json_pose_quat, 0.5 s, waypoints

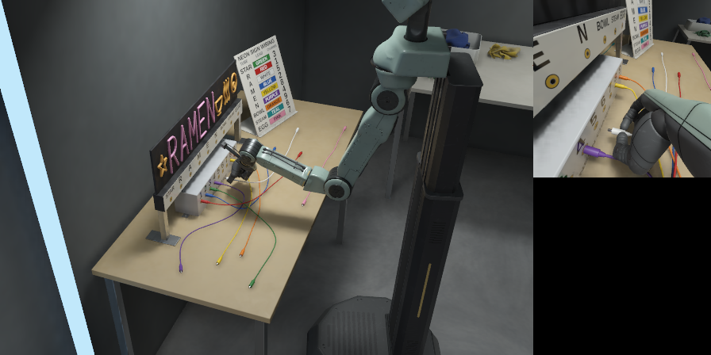R 626 -215 898, 48 7 -87, -29 -93 -23, 0, tips 22 44 128, 25 69 131, 8 54 77, -14 51 68. Base. Camera 323 1687 2305, 7 -81 -59, -100 -9 0
{"arm": {"position": [0.626, -0.215, 0.898], "rotation": [0.080, -0.952, 0.172, -0.239], "gripper": 0.000, "thumb": [0.022, 0.044, 0.128], "index": [0.025, 0.069, 0.131], "middle": [0.008, 0.054, 0.077], "ring": [-0.014, 0.051, 0.068]}, "base": [0.000, 0.000, 0.000]}

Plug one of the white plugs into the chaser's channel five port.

{"arm": {"position": [0.634, -0.217, 0.897], "rotation": [0.071, -0.949, 0.186, -0.246], "thumb": [0.022, 0.047, 0.127], "index": [0.025, 0.064, 0.128], "ring": [-0.014, 0.052, 0.068]}, "base": [0.000, 0.000, -0.001]}
